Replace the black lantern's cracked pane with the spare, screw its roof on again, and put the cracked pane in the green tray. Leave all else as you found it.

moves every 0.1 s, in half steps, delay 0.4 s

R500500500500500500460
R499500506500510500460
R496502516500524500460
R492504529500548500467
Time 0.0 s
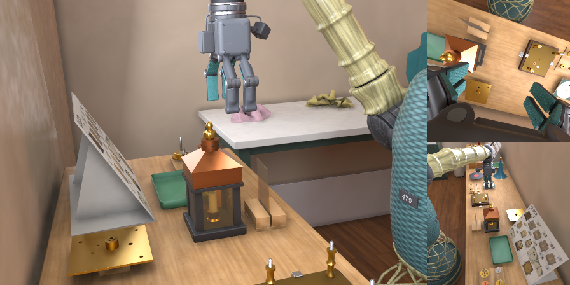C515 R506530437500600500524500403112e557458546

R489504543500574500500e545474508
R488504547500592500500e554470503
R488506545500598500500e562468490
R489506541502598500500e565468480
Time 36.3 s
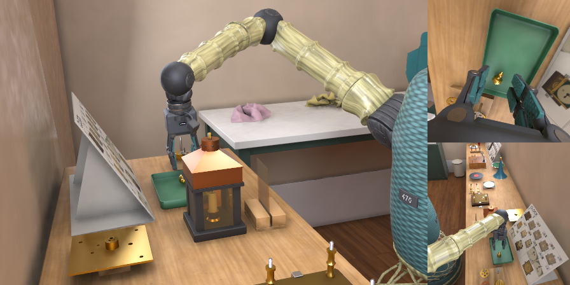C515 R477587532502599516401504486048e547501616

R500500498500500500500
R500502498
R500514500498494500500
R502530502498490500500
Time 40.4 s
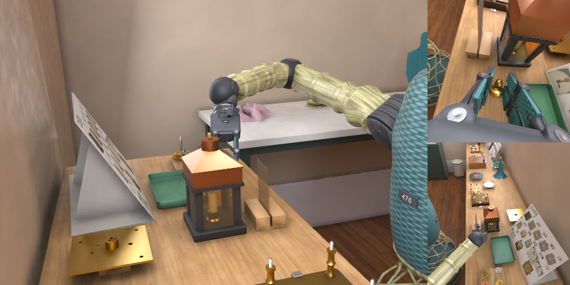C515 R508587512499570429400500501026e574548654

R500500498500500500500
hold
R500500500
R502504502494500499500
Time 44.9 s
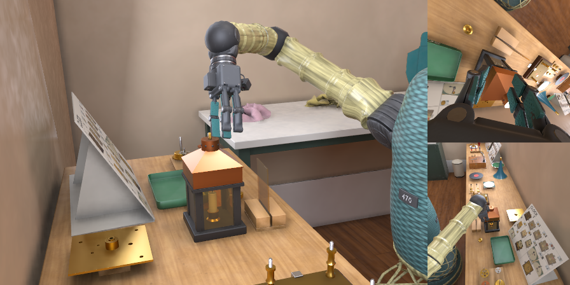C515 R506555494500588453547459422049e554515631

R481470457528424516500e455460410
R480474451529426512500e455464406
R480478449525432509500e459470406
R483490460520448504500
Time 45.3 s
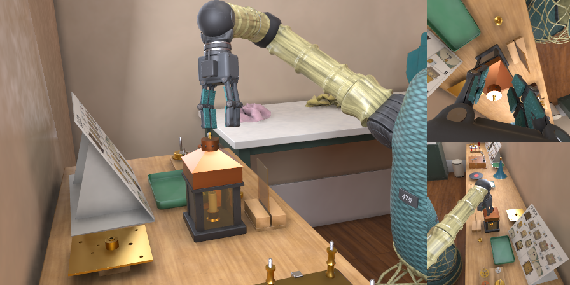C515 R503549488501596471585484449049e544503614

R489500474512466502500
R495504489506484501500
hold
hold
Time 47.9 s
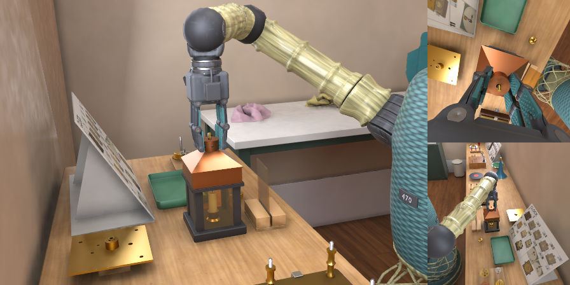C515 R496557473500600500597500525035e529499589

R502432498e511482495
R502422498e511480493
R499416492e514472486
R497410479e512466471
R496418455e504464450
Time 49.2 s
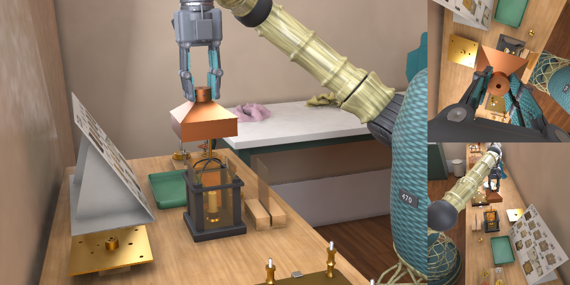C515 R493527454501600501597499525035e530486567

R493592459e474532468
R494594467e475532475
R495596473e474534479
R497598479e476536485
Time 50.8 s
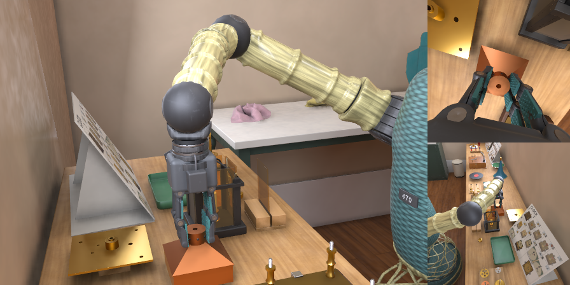C515 R488587428500600500597500525035e512505544

hold
hold
hold
hold
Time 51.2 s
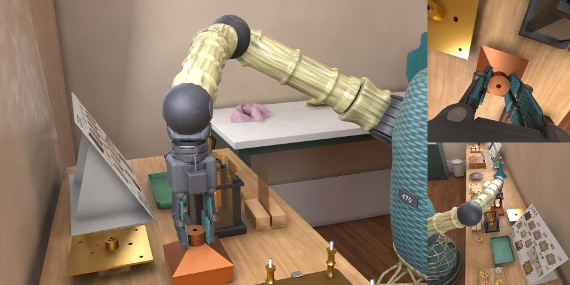C515 R488587428500600500597500525036e512506544

hold
R500494500
R502474500
R502452502e509484509
R506428513e515476522
R510416530e524468535
R519414545e528466550
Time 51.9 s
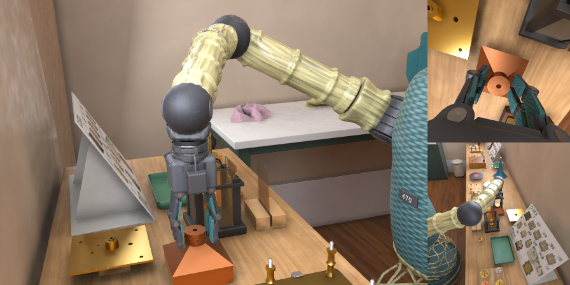C515 R488587428500600500597500525050e512505544

R525420558e529468560
R526428566e530470566
R527432570e531476570
R531436572e533480573
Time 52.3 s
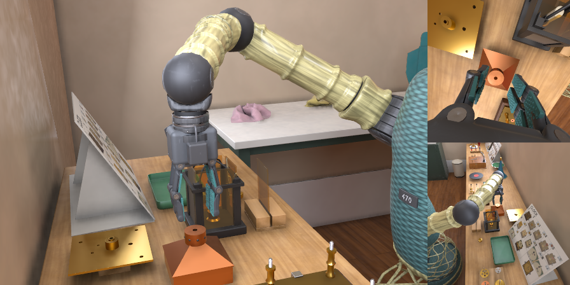C515 R489573432500600500597500525050e516500548

R531442574e535484575
R532448581e535488577
R534454583e536494579
R534466583e536500579
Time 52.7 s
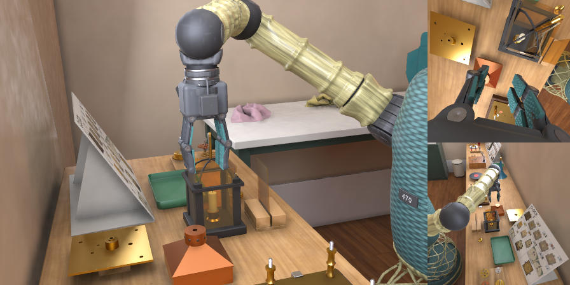C515 R495556446500600500597500525050e523493563

R530482578e533508575
R521502555e520512553
R511518528
R503516506
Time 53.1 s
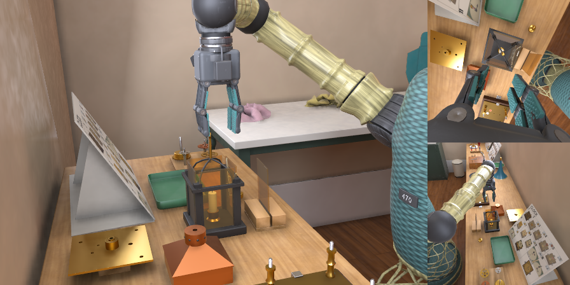C515 R501545461500600500597500525050e531491580

R502506500
hold
hold
R500514500500500500460
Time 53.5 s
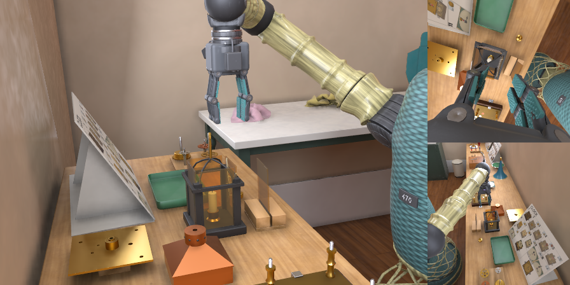C515 R507543476500600500597500525050e535493592

R500528500500500500460
R500540500500500500460
R500548500500500500473e487518504
R500552498e485522504
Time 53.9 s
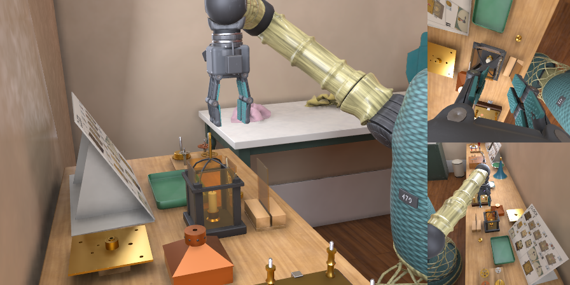C515 R507544476500600500597500525050e535493593

R500554498e488520502
R500552500e490518503
R500546500e490516503
R500540500e490514503
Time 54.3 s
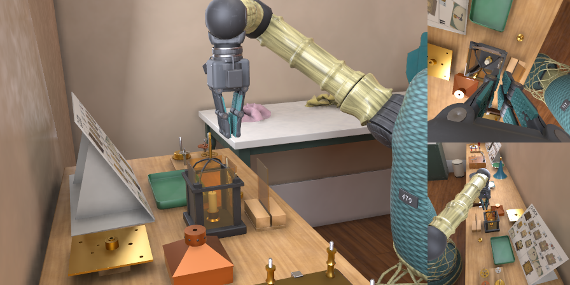C515 R507552476500600500597500525009e534496593

R500532498
R502526498
R502524498
hold
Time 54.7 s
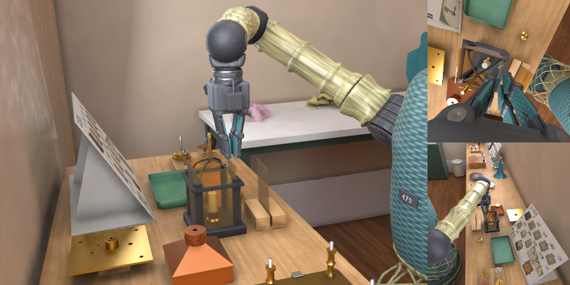C515 R507564476500600500597500525009e531500594

R500504500
hold
hold
R500498500500500500491
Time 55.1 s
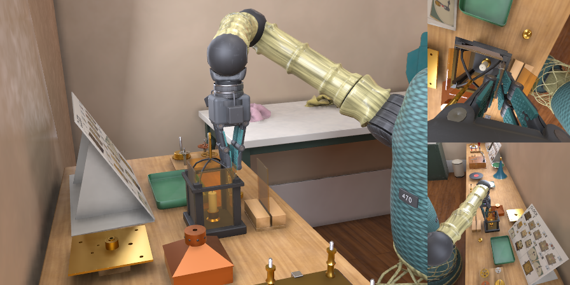C515 R507570476500600500597500525009e530502594

hold
hold
hold
hold
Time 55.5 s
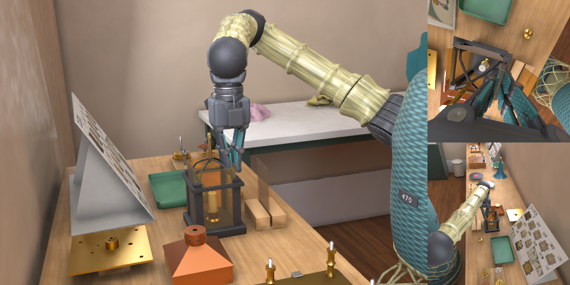C515 R507571476500600500597500525009e529502594

hold
R500480498
R500458498
R502434498e514482502
R502418500e516478500
R500410500e518472498
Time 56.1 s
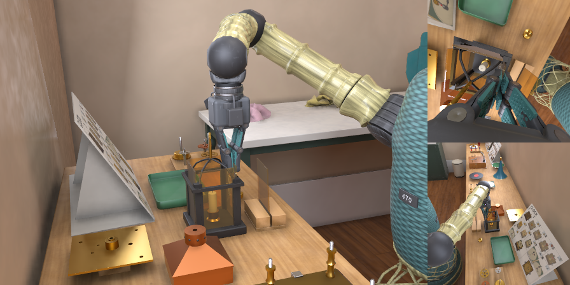C515 R507571476500600500597500525002e530502594

R500410500e519470494
R500410498e519470492
R498412504500498500500e517476496
R483428526492484497500
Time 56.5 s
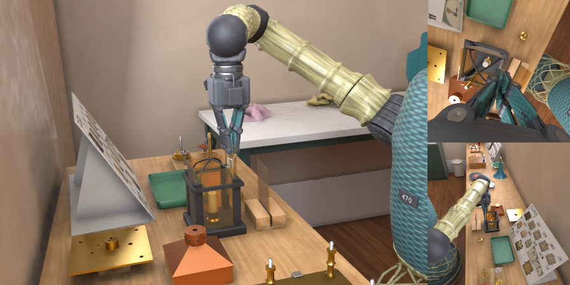C515 R507557476500600500597500525002e533498594

R465450550487468494500
R451480570480458496500
R446500576476452495500e496580576
R446514576474448497500e497588574
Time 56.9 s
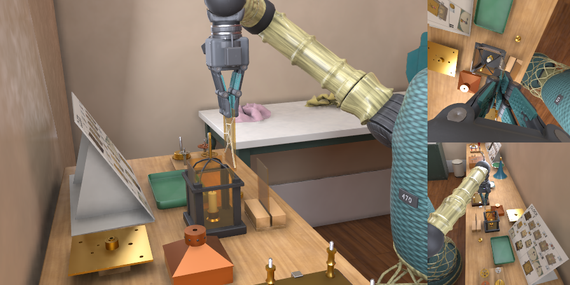C515 R507540476500600500597500526002e537492593

R446524574472444500500e501588571
R449532572469442504500e506588567
R451536570467442506500
R453544567465442508500
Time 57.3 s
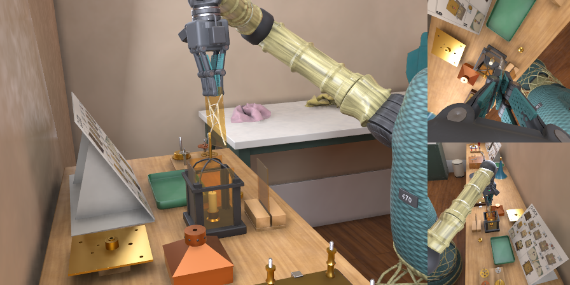C515 R497531490506599486584502554002e537503606

R454550563462444511500
R456556559460446515500
R461562556462448517500
R465572550461452519500
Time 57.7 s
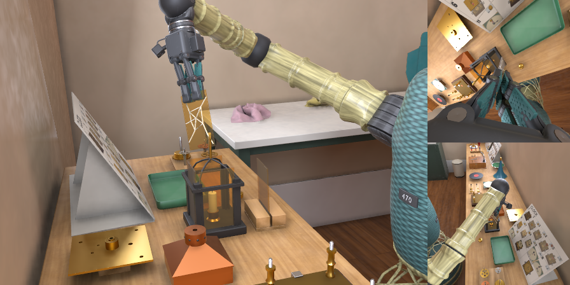C515 R486538506515593468553520582002e538523621

R471578541463456520500e516568530
R478582533465460520500e513564524
R483584522467466520500
R490574513474476517500
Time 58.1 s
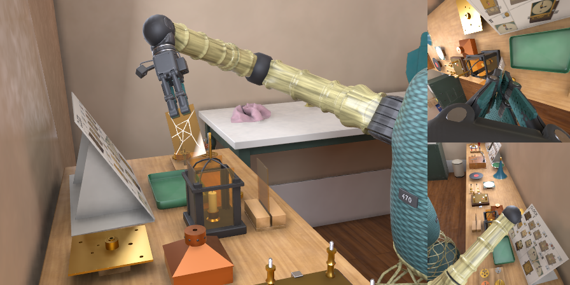C515 R477549519523584451518546587002e542540632

R495556505482484512500
R500530500
R502512498
hold
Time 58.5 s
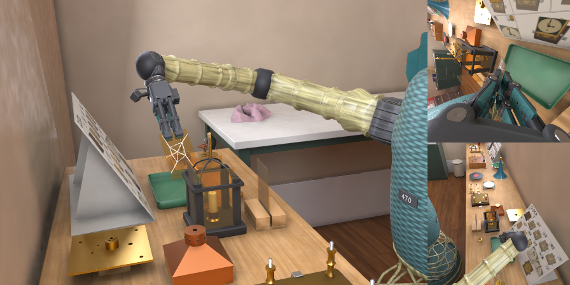C515 R470570528530571436480570568002e546553638

R500498498500500500500
hold
hold
hold
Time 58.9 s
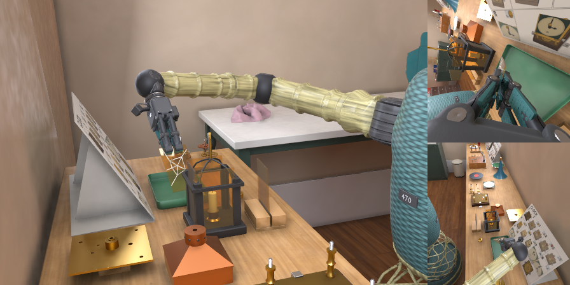C515 R470578529531567433472574561002e547557639

hold
R502498498
hold
hold
R500498498
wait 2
R502508498
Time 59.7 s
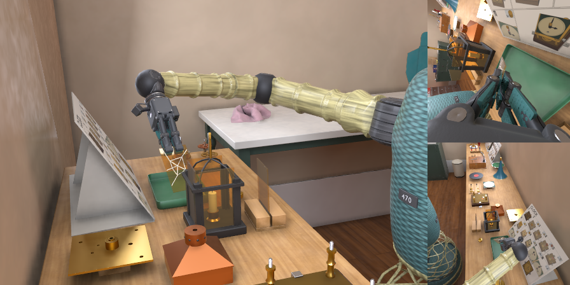C515 R470578529531567433472574561002e547557639

R502518498
R502526498
R504530499
R504528499
R500518498
R500508498
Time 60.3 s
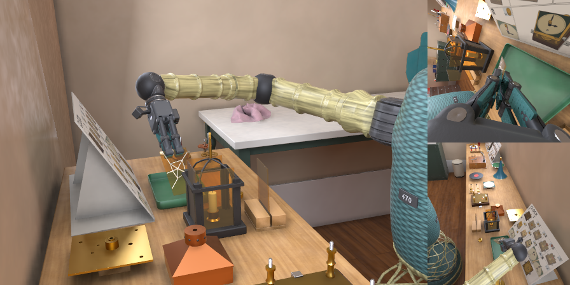C515 R470580529531567433472574561002e547557640

hold
hold
R500498500
hold
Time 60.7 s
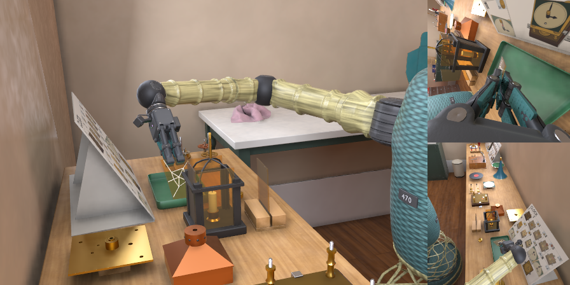C515 R471586528531567433472574561002e548559640

hold
R500500498500498500518
hold
hold
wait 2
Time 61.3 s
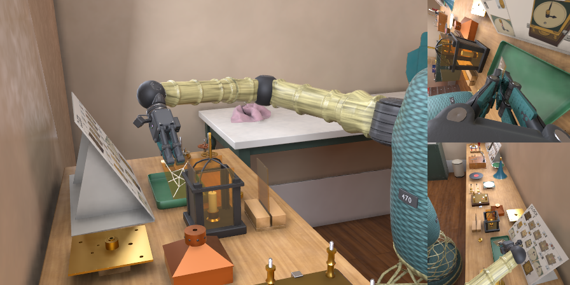C515 R471586528531567433472574561002e548559640

hold
R500504502
R497512506
R495522511
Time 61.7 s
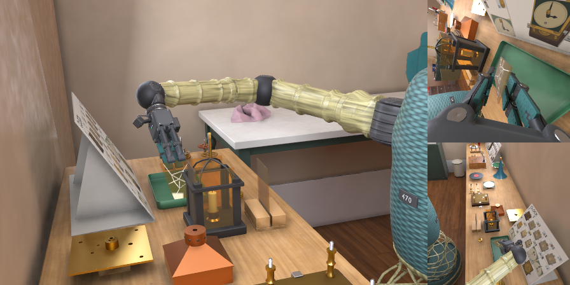C515 R470586528532567433472574561024e548559640

R494530513
R494532513
R495532511
R495528509
R497526508
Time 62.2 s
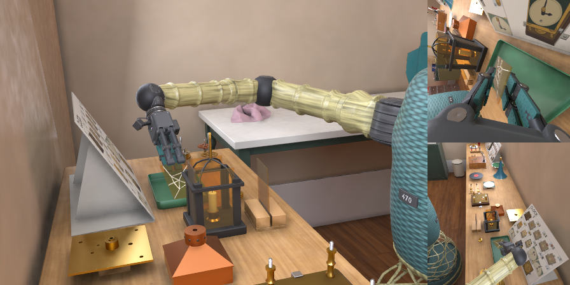C515 R470589530532567433471574561024e548559640

R497522508e502514502
R495518511
R494510515
R494502515
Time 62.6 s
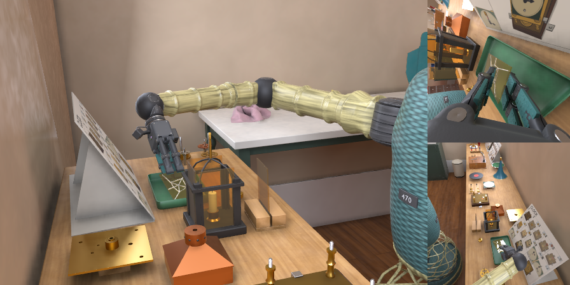C515 R468596533532567433472574560024e549561641

R492500515
R492500515
R495500511
hold
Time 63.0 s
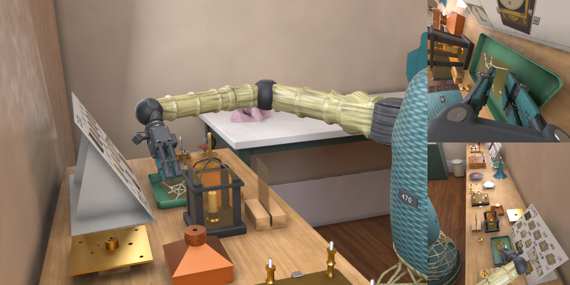C515 R467600536532567433472574560024e549563641

hold
hold
R500494500
R500488500
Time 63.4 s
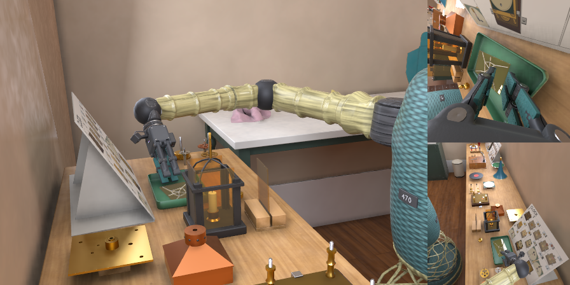C515 R466600539532567433472574560024e549563642

R502464498
R507440495502502500500
R526430473513514494500
R546436451524524485500
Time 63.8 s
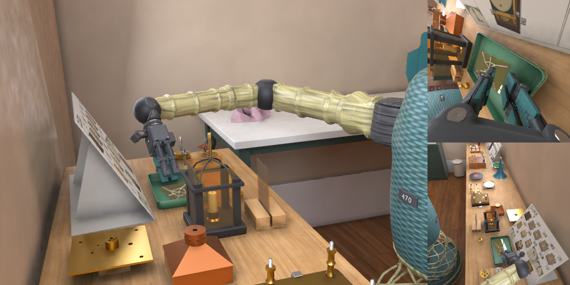C515 R465600539532567433472574561024e549563642

R560442439533532480500
R565448436537540478500
R567450434539546479500e488466486
R567454434539550479500
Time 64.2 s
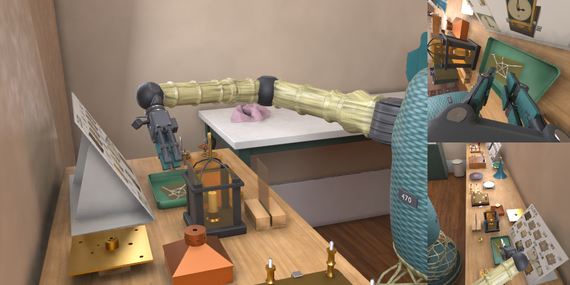C515 R469587535530570435479571567024e550560642

R565458434539554479500
R565458436538556483500
R565462436538558487500
R565462434538560489500
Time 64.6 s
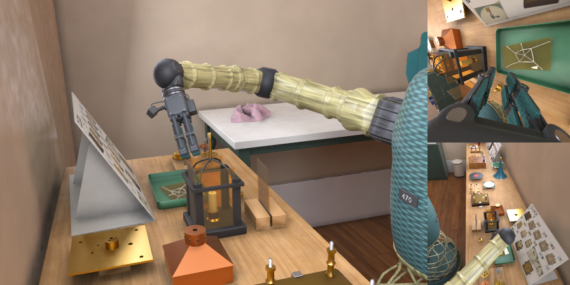C515 R483576521523583449513549586024e549552640

R565464434535562490500e467424441
R569464432533564494500e470418434
R571466430531562498500e473410426
R570468428528558502500e476406418
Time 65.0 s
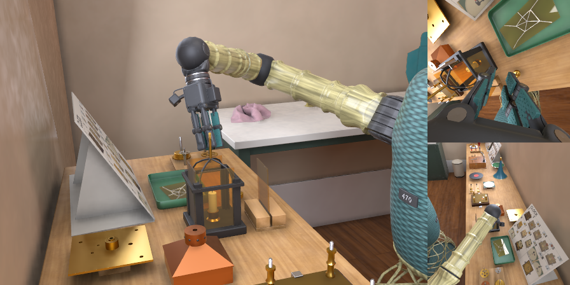C515 R498567507515593467555520581024e543539633

R570478428524552503500
R567488432520546504500
R551500450514534504500
R530514472508520501500
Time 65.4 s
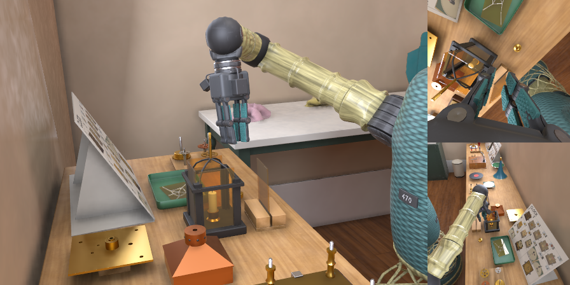C515 R511560494507598484584503554024e537520618

R511514489502510500500
R502508498
hold
hold
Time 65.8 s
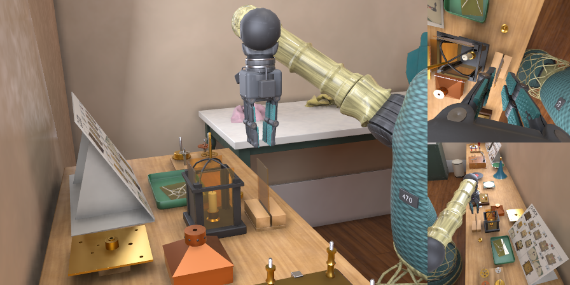C515 R525558479500600499598500521024e534501601

hold
hold
R500514498e492510499
R500532498e486516496
R500548498e486518498
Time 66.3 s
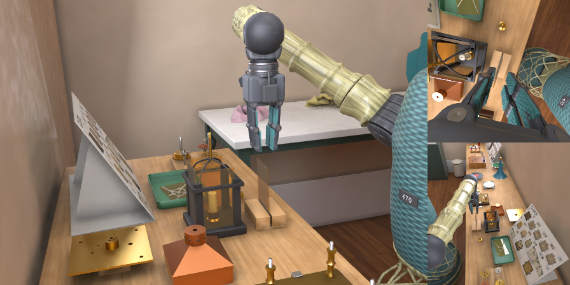C515 R526560478500600500598500518024e534500599

R500554498e486520498
R500546498
R500532500
R502514500
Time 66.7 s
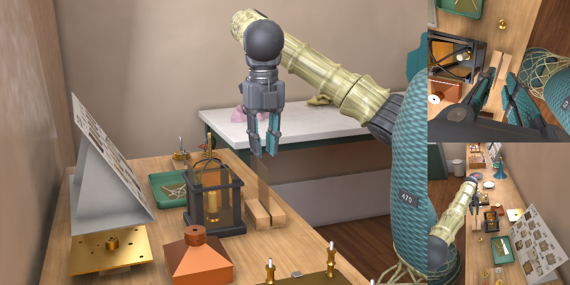C515 R526564478500600500598500518024e532502598

hold
hold
R500500500500500500476
hold
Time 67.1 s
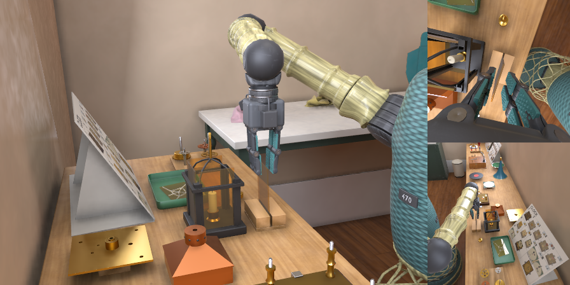C515 R526574478500600500598500518024e530505598

hold
hold
hold
hold
hold
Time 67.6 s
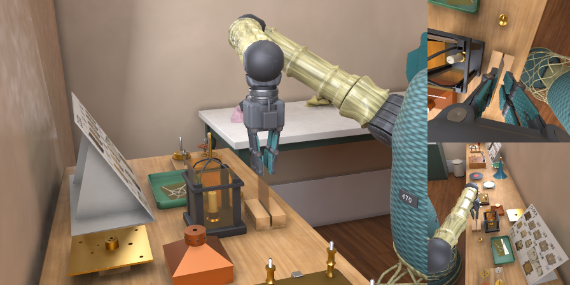C515 R526574478500600500598500518003e530505598

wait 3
R500492500
R500480500
R500458500
R498436498e512482500
R488422498498498500500e512484502
R474418499496496498500e513486506
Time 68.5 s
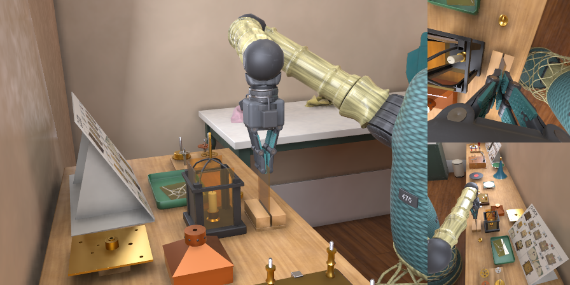C515 R526573478500600500598500518002e530505598

R464416501494496497500e511490505
R458412501494494499500e510490503
R454416500492494499500e506492501
R452422500492494499500e502494498
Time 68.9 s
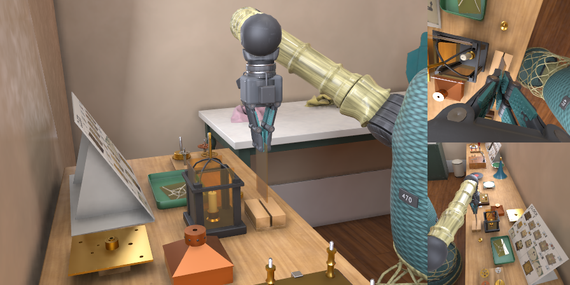C515 R524558478500600498598500519002e533502599

R449450502494496499500e497502496
R454482500496496501500
R472510498498498502500
R492526499
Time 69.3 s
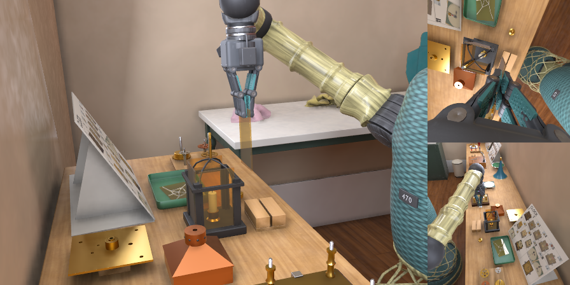C515 R514539478503600493597499523002e535499600

R500528498500500500500
R502520498
R500510500
hold
